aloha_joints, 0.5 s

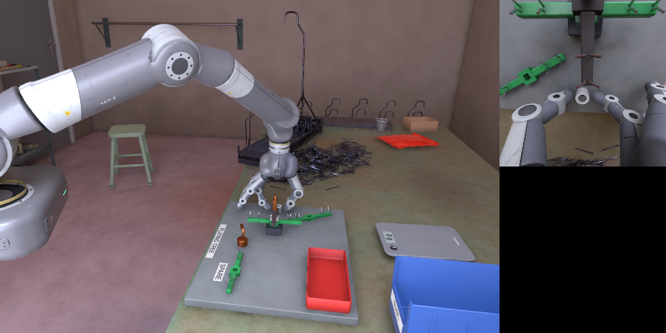R joints -10 63 22 64 -41 67 -143, 713 262 42, 0 1 -100, -93 38 0, 35, tips 0 -31 176, 30 112 167, 0 28 178, -30 113 166. Torso joints 673. Base. Camera 384 -762 574, 22 91 -36, 97 -23 1
[-0.179, 1.099, 0.380, 1.114, -0.714, 1.164, -2.490, 0.23, 0.000, -0.031, 0.176, 0.030, 0.112, 0.167, 0.000, 0.028, 0.178, -0.030, 0.113, 0.166, 0.673, 0.000, 0.000, 0.000]

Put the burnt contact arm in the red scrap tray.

[-0.173, 1.025, 0.388, 1.124, -0.715, 1.238, -2.526, 0.24, 0.000, -0.031, 0.176, 0.030, 0.126, 0.156, 0.000, 0.028, 0.178, -0.030, 0.124, 0.157, 0.673, 0.000, 0.000, 0.000]
